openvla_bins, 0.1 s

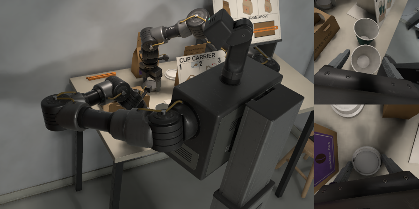R -27 -98 2067, 3 70 72, 69 50 -52, 86. L -24 60 1736, 36 37 85, 70 50 -51, 96. Base. Camera 1191, 12 -79 -60

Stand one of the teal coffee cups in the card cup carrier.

128 128 128 128 128 128 168 128 128 128 128 128 128 175 128 128 128
